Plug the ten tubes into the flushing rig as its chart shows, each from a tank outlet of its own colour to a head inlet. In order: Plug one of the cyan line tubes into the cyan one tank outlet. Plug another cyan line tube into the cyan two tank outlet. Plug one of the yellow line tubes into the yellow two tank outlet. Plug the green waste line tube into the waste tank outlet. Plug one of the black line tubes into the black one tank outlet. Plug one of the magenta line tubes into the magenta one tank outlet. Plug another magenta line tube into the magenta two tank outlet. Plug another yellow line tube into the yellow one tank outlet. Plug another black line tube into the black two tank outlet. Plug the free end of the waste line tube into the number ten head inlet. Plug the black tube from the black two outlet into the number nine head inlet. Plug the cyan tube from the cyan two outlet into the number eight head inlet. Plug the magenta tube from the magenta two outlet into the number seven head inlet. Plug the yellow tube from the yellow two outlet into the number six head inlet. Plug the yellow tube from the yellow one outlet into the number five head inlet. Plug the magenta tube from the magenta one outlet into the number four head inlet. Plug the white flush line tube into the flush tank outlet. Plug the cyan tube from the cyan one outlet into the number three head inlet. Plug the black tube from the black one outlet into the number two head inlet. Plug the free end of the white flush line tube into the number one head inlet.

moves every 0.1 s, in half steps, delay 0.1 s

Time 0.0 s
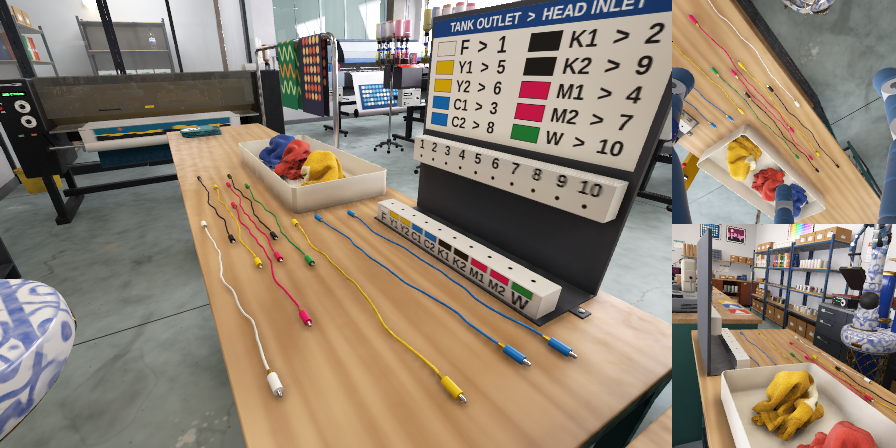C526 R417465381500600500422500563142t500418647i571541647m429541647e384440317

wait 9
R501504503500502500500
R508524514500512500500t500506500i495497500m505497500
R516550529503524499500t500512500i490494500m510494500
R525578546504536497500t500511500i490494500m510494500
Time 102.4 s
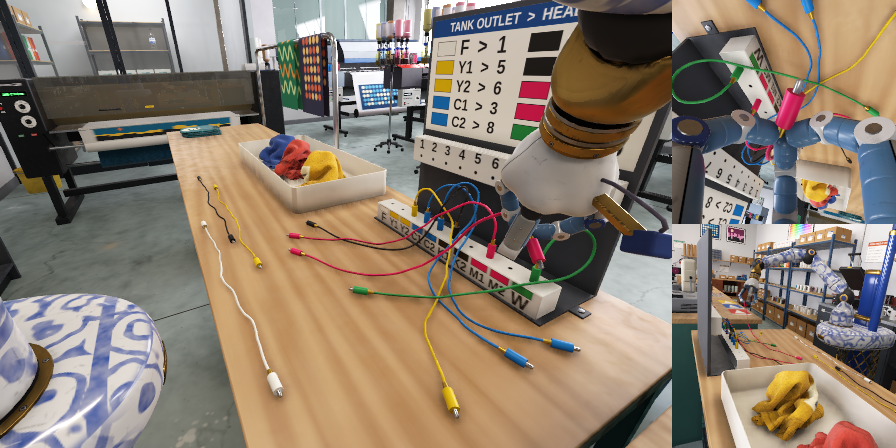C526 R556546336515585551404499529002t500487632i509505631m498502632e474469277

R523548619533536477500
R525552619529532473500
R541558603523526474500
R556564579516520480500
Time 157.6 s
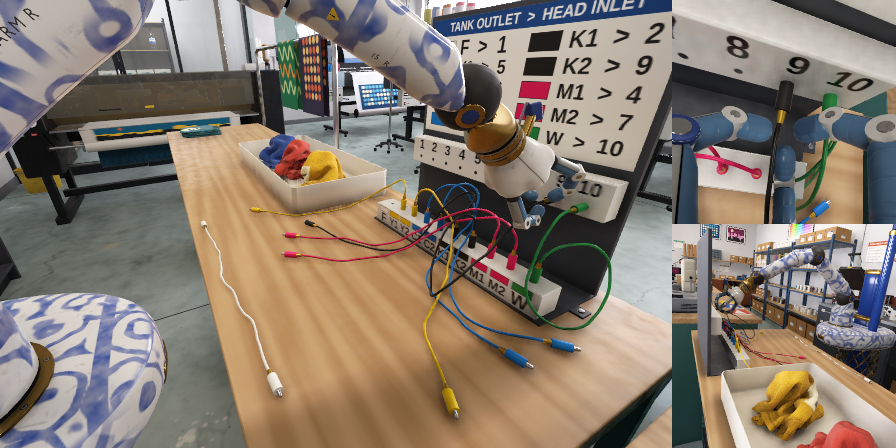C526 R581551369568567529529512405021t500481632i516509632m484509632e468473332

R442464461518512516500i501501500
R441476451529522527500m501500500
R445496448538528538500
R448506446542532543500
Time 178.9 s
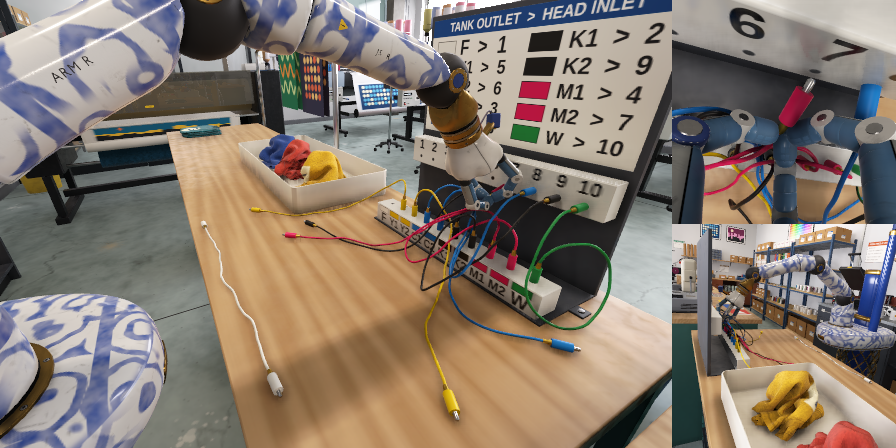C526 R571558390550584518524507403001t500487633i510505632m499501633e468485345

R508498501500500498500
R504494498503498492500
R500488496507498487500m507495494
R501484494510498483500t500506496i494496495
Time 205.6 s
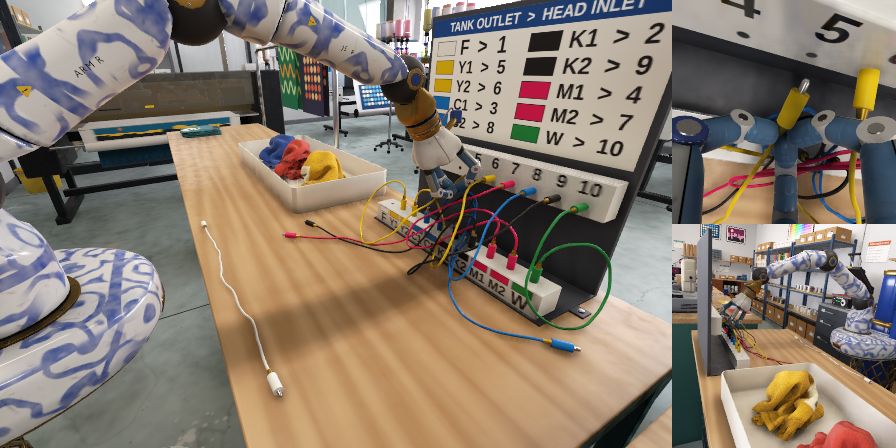C526 R559559406550585518524506403002t500487632i510506631m499502632e457479364

R502500502
R507498507m506495495
R515498510
R515500508
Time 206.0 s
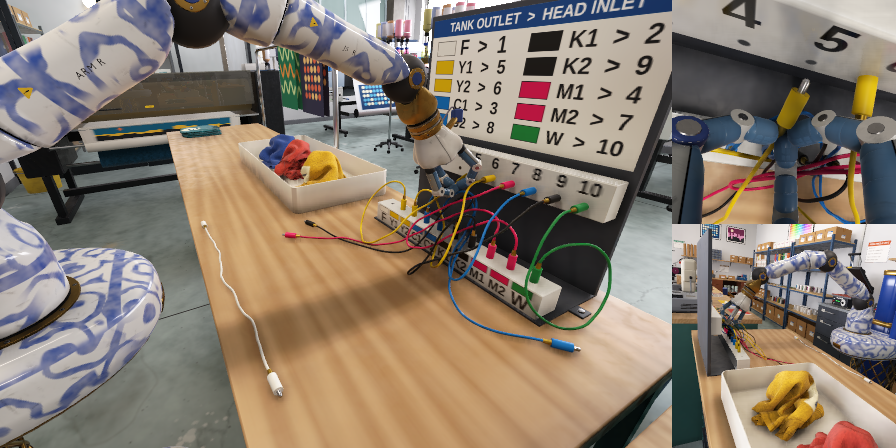C526 R560558407550585518524506403003t500486632i510506631m499502633e457480364

R513500506
R510500505
R508498505500500498500
R504494500503500494500
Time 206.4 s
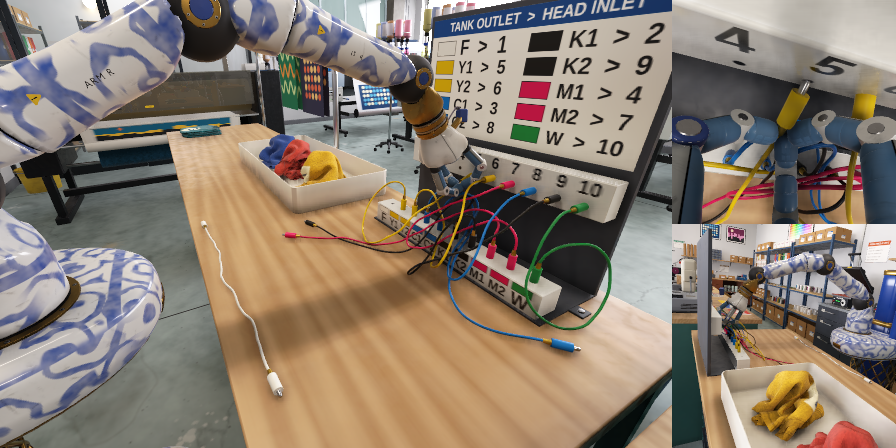C526 R563559409550585518524506403003t500486632i510506631m499502633e460484365

R502488498507498489500i495497497m507494494
R500486496510498483500t500506496i494496496m508494493
R500484496510498481500t500507496
R502482496510498481500m509493492
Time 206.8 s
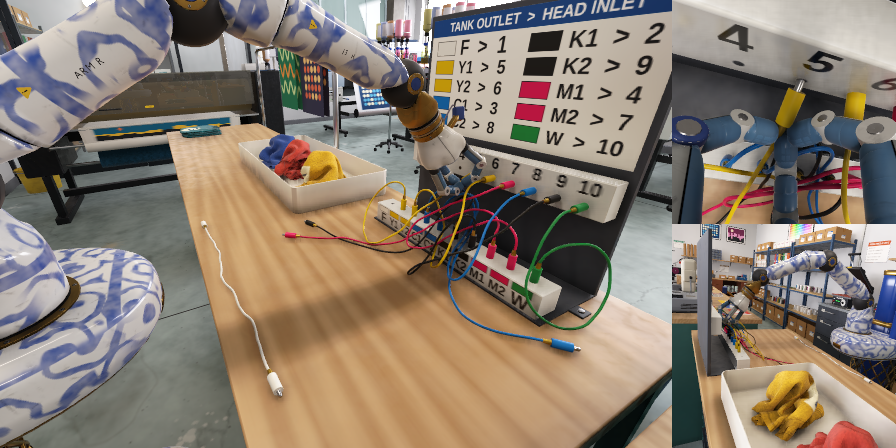C526 R563557408557579522526509404003t500486632i510506631m499502633e458480364

R504482496510498481500
R506482497510498483500
R506486499508500485500
R506490499505500490500
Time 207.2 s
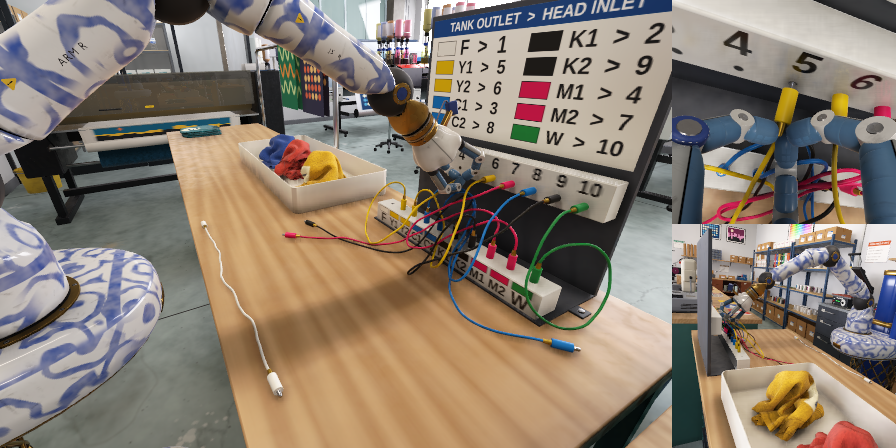C526 R563554407566570528528512405002t500486633i510505631m499502632e455474361

hold
Ri493497496
Rm508494494
hold
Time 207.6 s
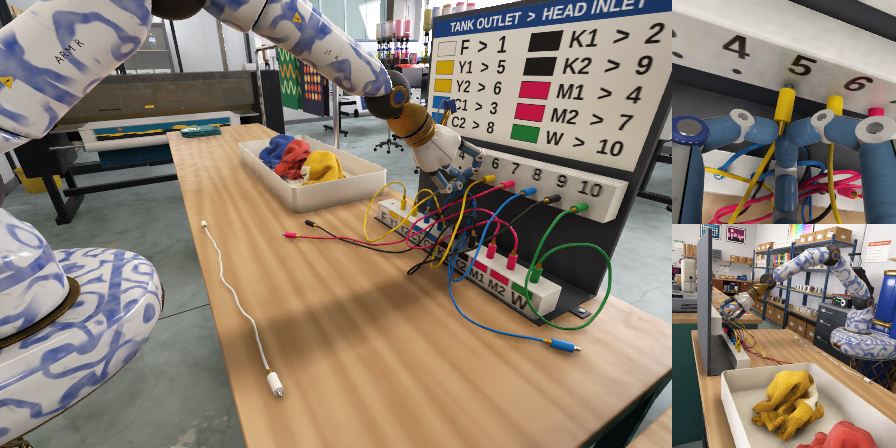C526 R563553407567568529529512405002t500486633i510505631m500502632e454473360

hold
R510498503
R513498506
R515498508
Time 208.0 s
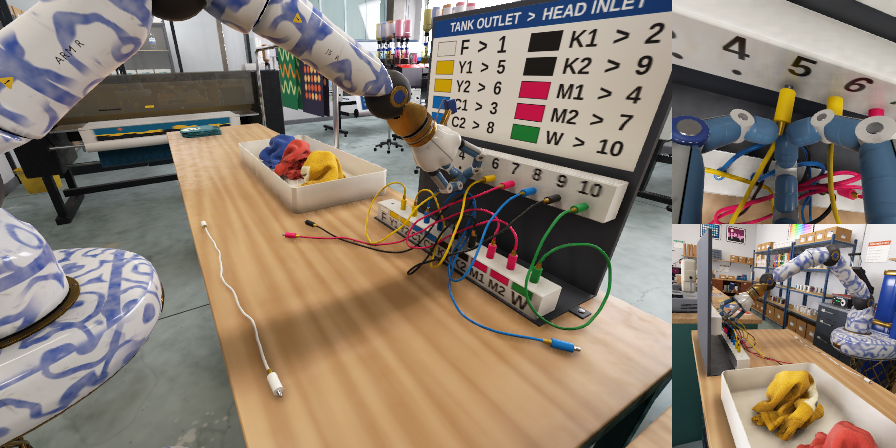C526 R564553407567568529529512405002t500486633i510505631m500502632e455473360

R517498508
R519498508
R517498506
hold
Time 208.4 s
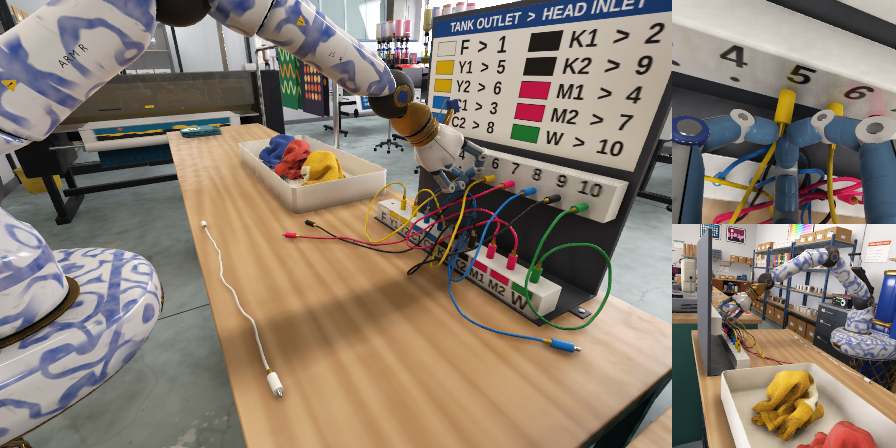C526 R565553408567568529529512405003t500486633i510505631m499503632e455475360

hold
R513496506
hold
hold
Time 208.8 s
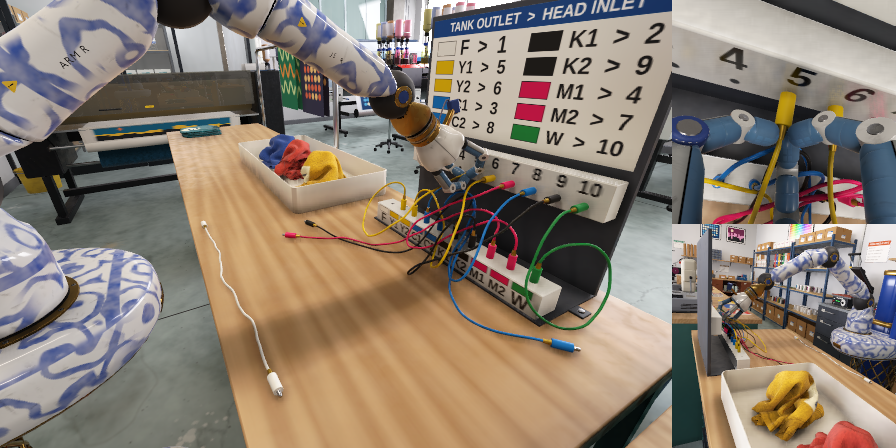C526 R565553408567568529529512405003t500487632i510507631m499504633e456475360

hold
hold
hold
hold
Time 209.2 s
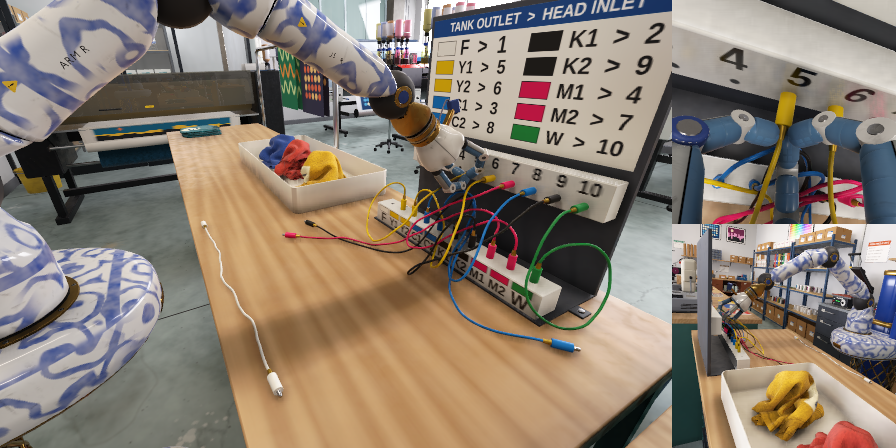C526 R565553408567568529529512405003t500487631i510507631m499504633e456475360

hold
hold
hold
R506496501t500505498i495496496m506493494
R498496498t500500499i500499498m497498497
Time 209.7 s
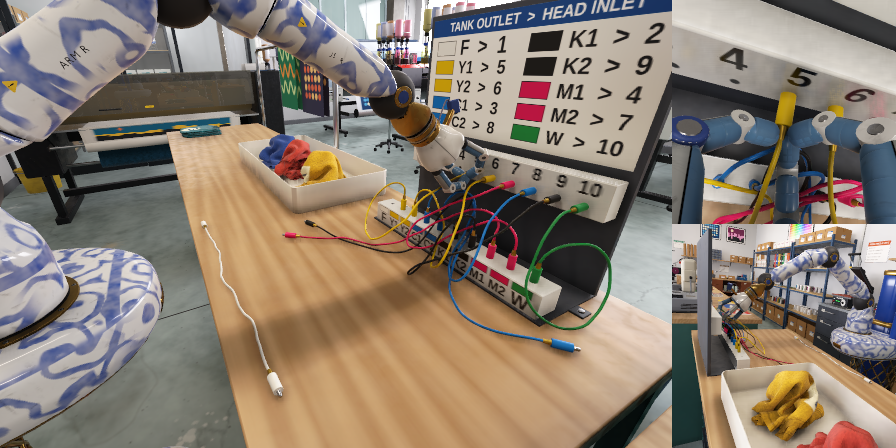C526 R565553408567568529529512405003t500487631i510507632m499504633e456475360

R492496495t500495500i505502500m487504499
R485490492t500494501i507504501m484506500
R473478487t500494501m485507501
R462468484498498500500t500497501m490505501
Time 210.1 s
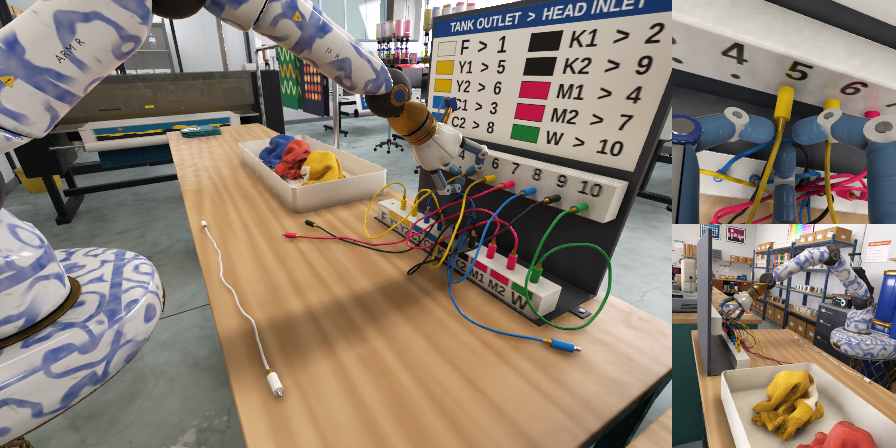C526 R563552407568567529529512405018t500482632i515509632m487508632e454473360

R446468482484486498500t500499500m496502501
R434474481470470499500m500500501
R433486483460460498500m502499500
R435498483454452497500
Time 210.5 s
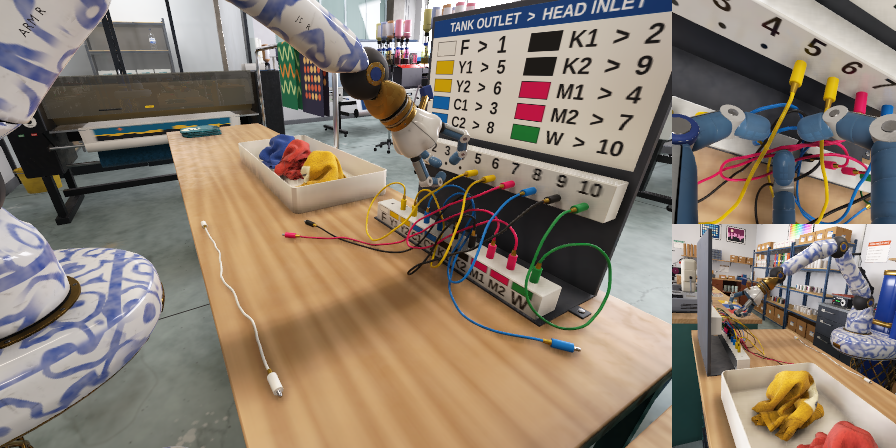C526 R551546403565570529543498410025t500480633i517510632m481511633e446463356

R439504487452450497500
R439504485452450497500
R437504487452448497500
R437504487452448497500
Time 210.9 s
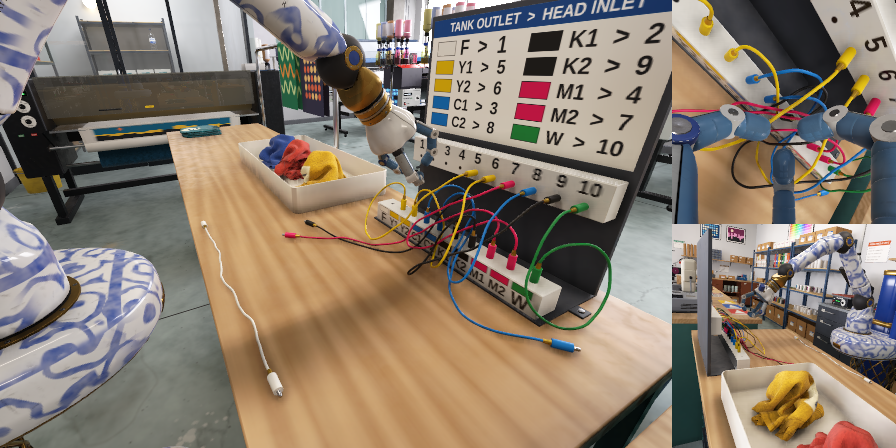C526 R537546400557578526571469436024t500480633i517510632m483510633e440456351

R437506489452448499500
R434510495454446499500
R435518509456446501500
R437526521457446503500
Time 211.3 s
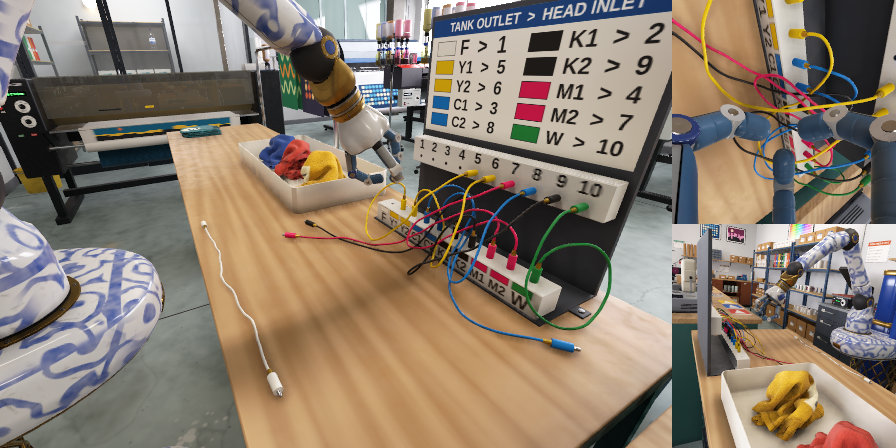C526 R524548398550584520586453481024t500480633i517510632m483510633e434452349

R436530531457444505500
R434532533461442508500e509506507
R430534535465440510500e513510505
R430538535466442512500e517514512
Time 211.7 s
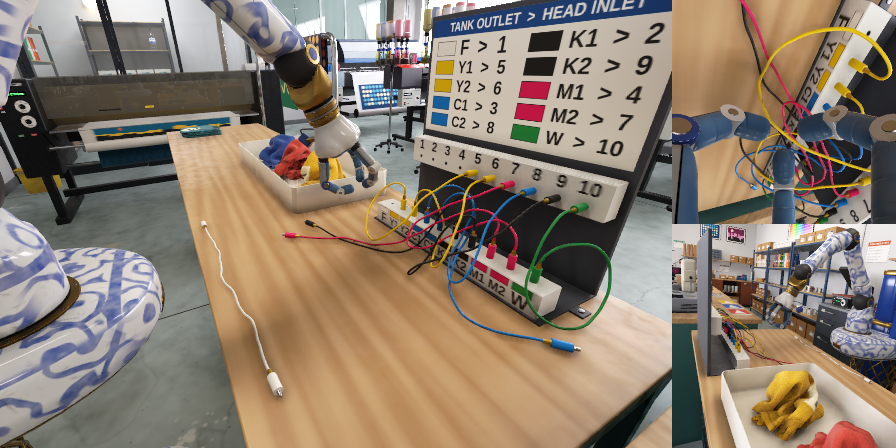C526 R509555405540591513585458532024t500480633i517510632m483510633e434452351

R427538538468442515500
R425538540470440517500
R423538540474440521500
R421542540477440524500
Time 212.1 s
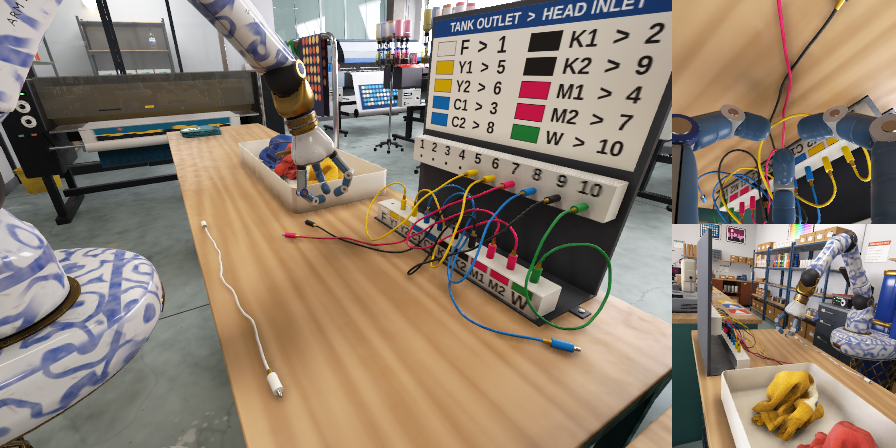C526 R493563413525597506564479573024t500480633i517510632m483510633e437455354

R430550537483442526500
R440558532487446529500
R459552524493458525500
R474538515496472518500
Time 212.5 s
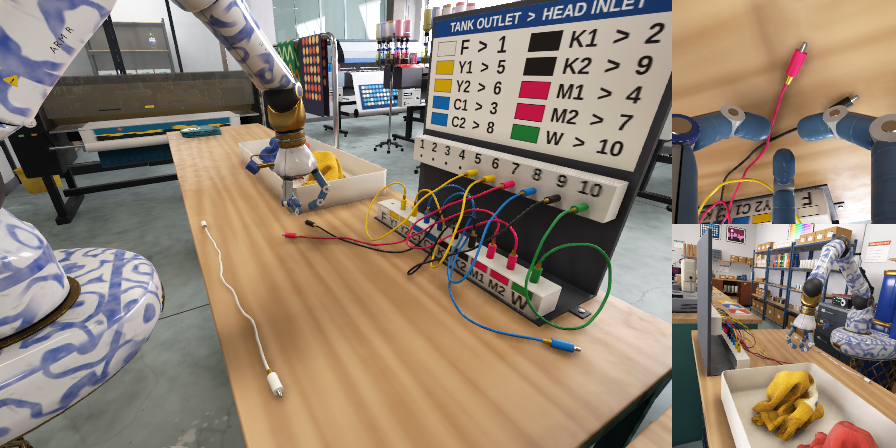C526 R478574420505600500531498595024t500480633i517510632m483510633e445463359

R485518506499486508500
R496506502
hold
hold
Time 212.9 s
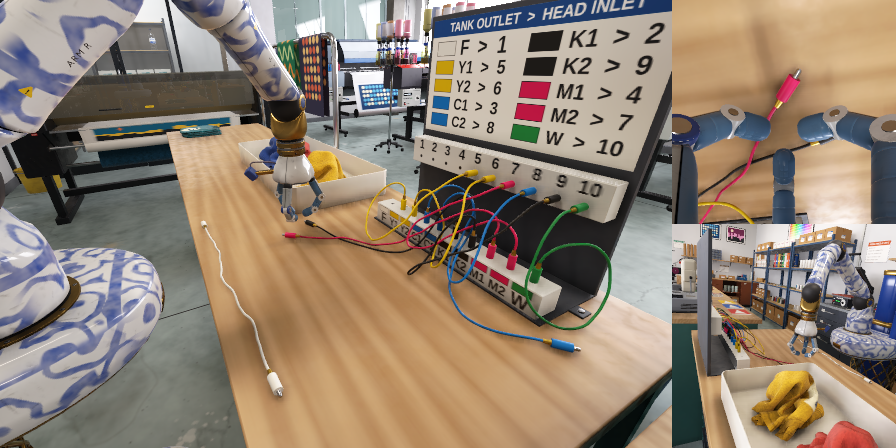C526 R475578421500600500522500597024t500480633i517510632m483510633e449468360

R500522498
R498546498
R500554498
R500550500
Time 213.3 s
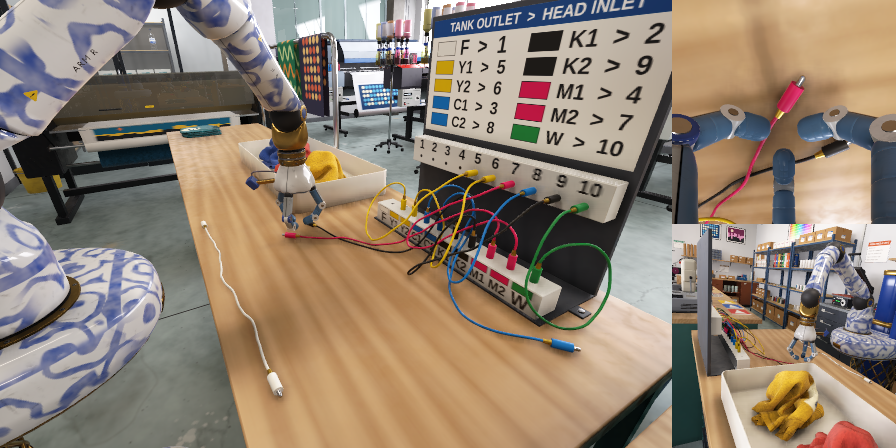C526 R475585421500600500523500597024t500480633i517510632m483510633e451470362

R500538498
R500526500
hold
R500502500
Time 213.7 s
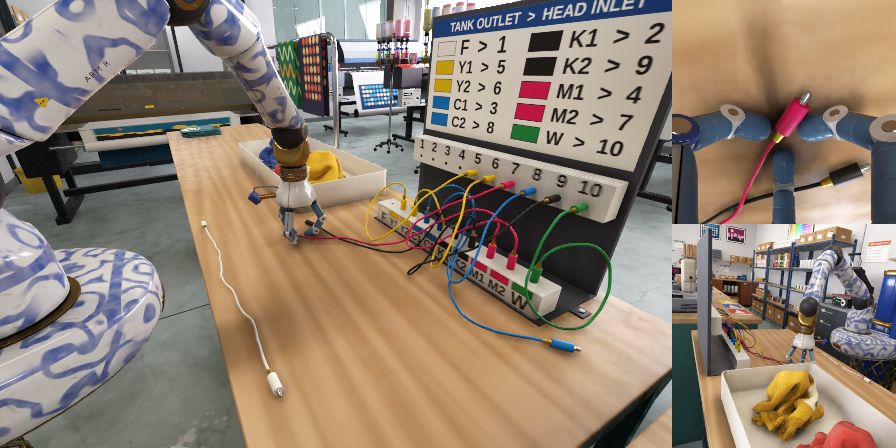C526 R475592421500600500522500597024t500480632i517510632m483510632e453474364

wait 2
R498500500t500504500i496498500m504498500
R496500500
Rt500504500i496498500m504498500
Rt500504500i496497500m504498500
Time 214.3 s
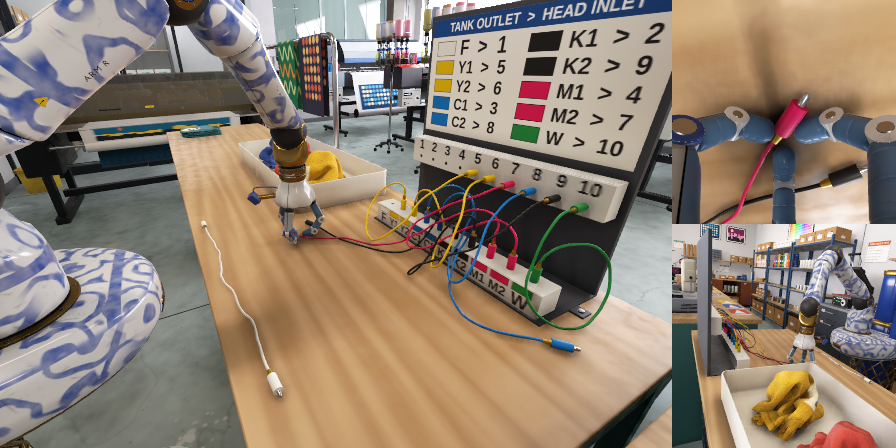C526 R475592421500600500523500597017t500483632i514509632m486508632e453474365

Rt500499500i501500500m504498500
Ri501500500m504498500
Rm504498500
Rm504497500
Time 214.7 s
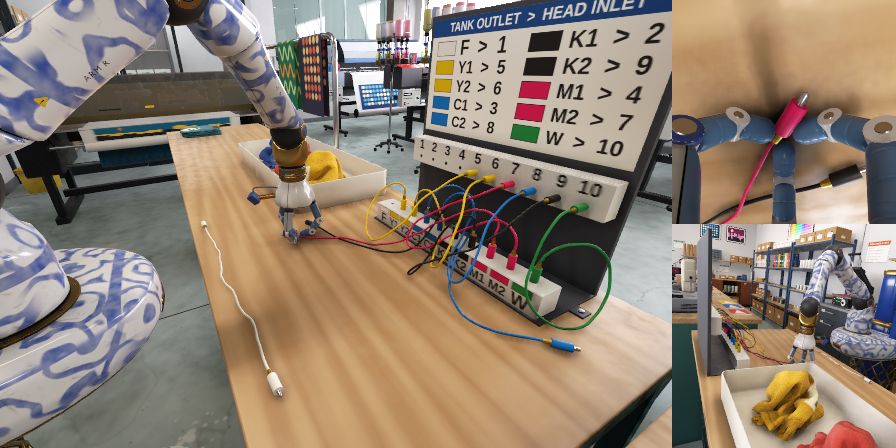C526 R475592421500600500523500597013t500483632i514508632m490506632e452474365

Rm504497500
Rm504497500
Rt500502500i499499499m501499499
Rt500504498i495497497m503498496
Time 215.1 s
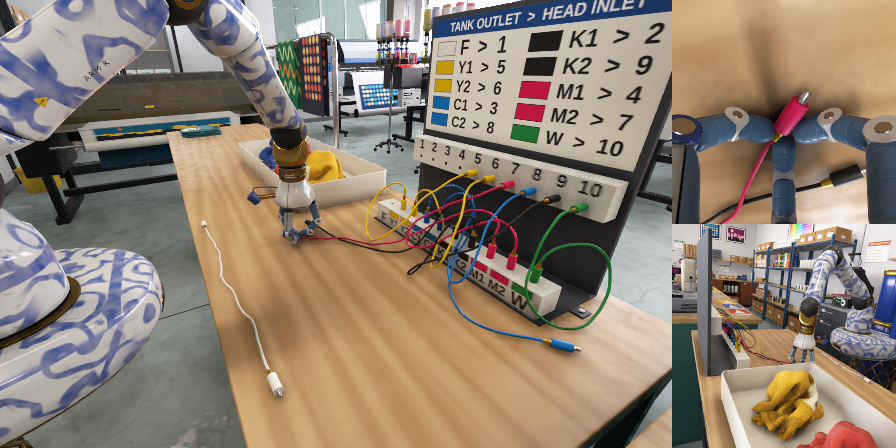C526 R475592421500600500523500597010t500483632i514508632m495503632e452474365

Rt500506497i492495496m506497495
Rt500506497i493495496m506496495
R500500500
Rt500505498i497497498m504497497
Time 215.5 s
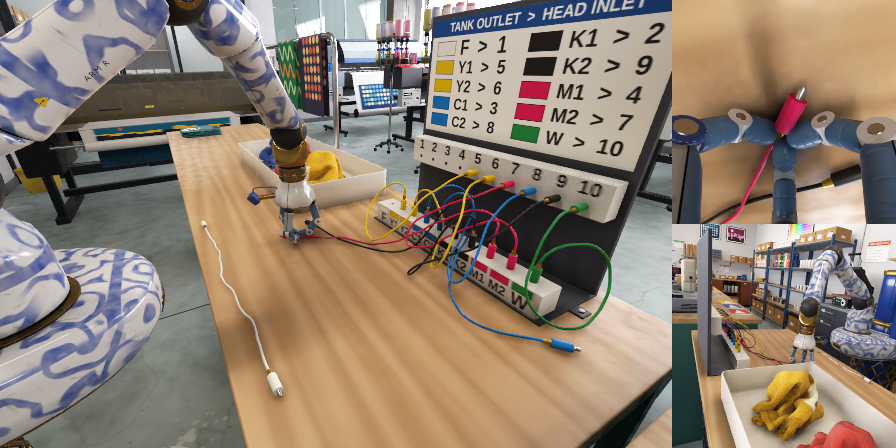C526 R475592421500600500523500597004t500485631i509506630m496503630e452474365

Rt500504499i498498499m503497498
hold
Rt500504498i497498498m504497497
hold
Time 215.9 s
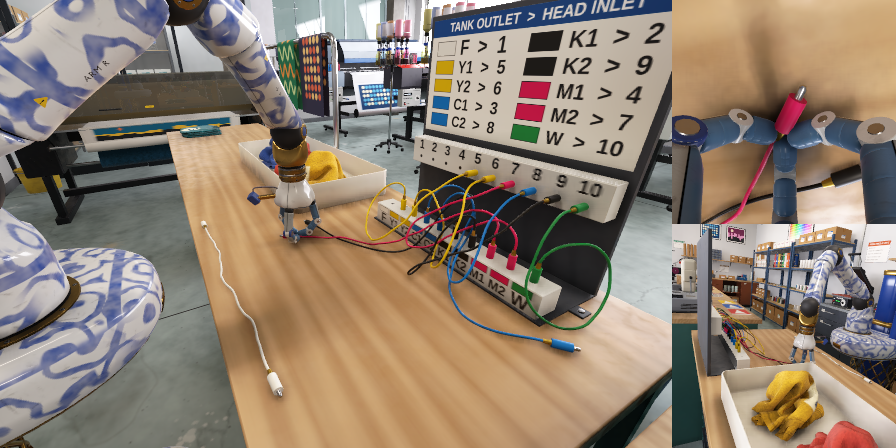C526 R475592421500600500523500597004t500486632i509506631m496503631e452474365

R500496500
R502472498
R505440494
R507408487e484458460
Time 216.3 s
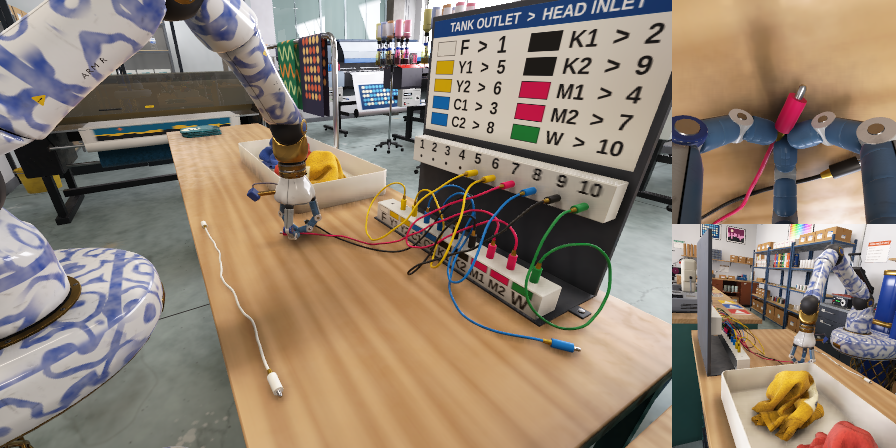C526 R475588421500600500523500597004t500486632i509506631m496503631e452473364

R514390479
R524384468t500505497i496496497m505496496
R535386460500504502500t500506497i495496497m506495496
R547400453502520500500
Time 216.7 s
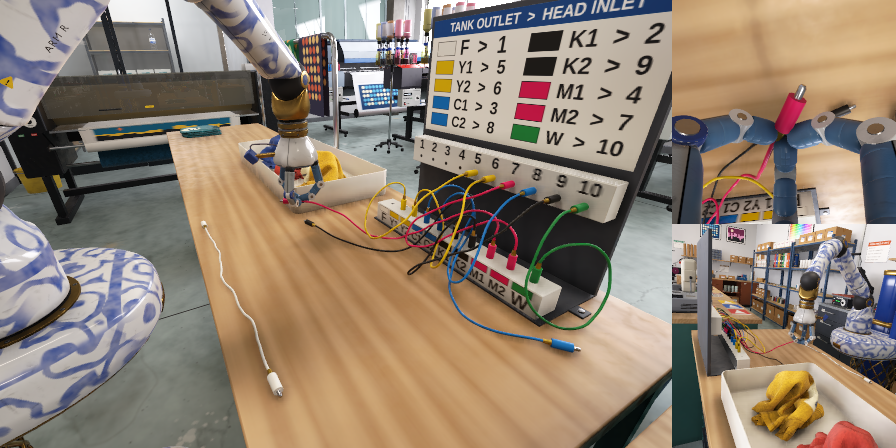C526 R479565416500600500523499597004t500486632i509506630m497503631e447462354

R558414452502538498500i495496497m506495495
R561440456504554496500t500506497
R562464463506564497500
R562478467509568495500i494496496m507495495
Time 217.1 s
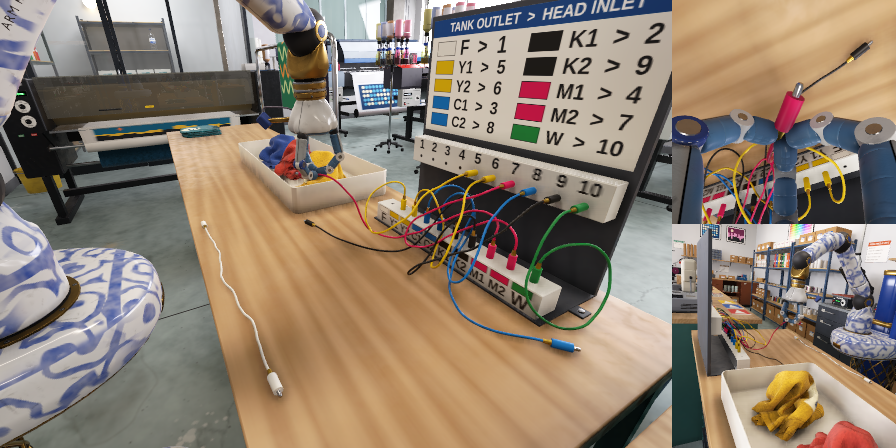C526 R491549406503600503552496585003t500486632i509505631m497503631e442456346

R560480470511570493500t500507496
R558478470511570493500
R558480470513570493500
R558482470515568494500
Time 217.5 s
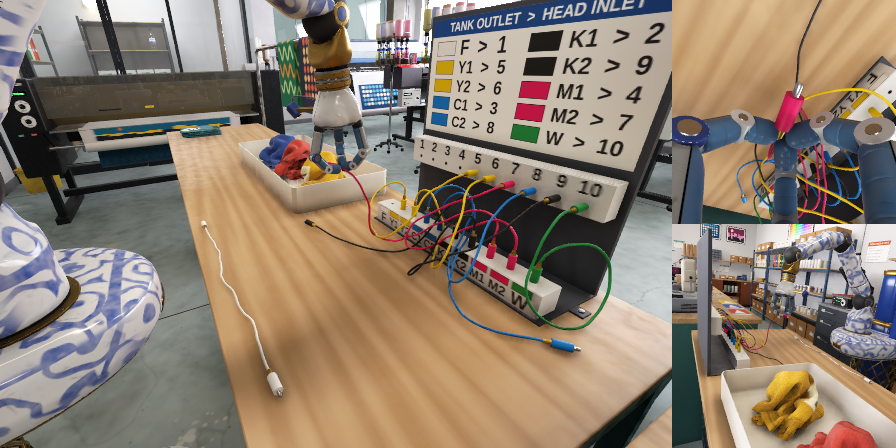C526 R504544400509599508587488548003t500487632i508505631m497503632e441455344

R555484474515568494500
R554490484517568494500
R553498498519568494500
R553512512521566494500
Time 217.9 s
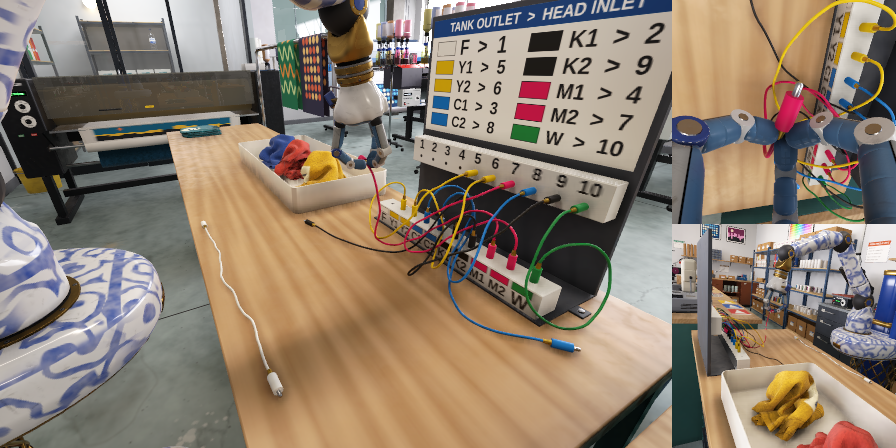C526 R516542396518598512598482498003t500487632i509505631m497503632e441455344

R554522524523566492500e520518520
R551526530523566492500e519522526
R551526534525566493500
R551528534525564493500
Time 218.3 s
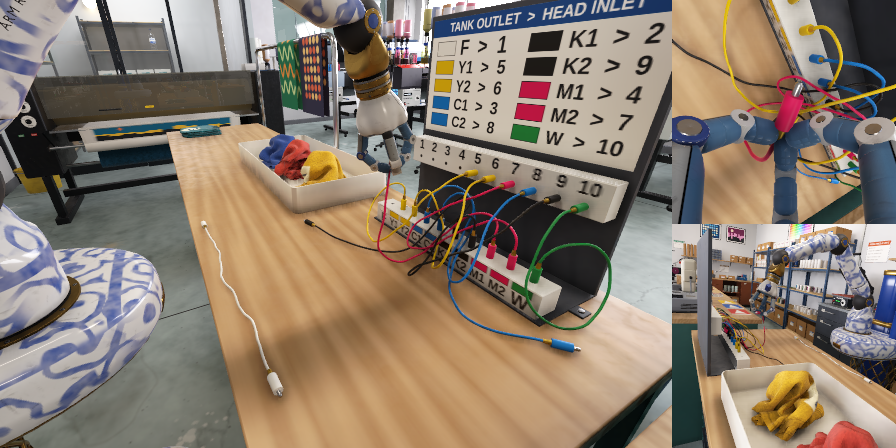C526 R528546400529594516584483448003t500487632i509505631m497503632e445458348

R553528534527564491500
R555528534531562491500
R554528536531560491500
R560530537529554491500
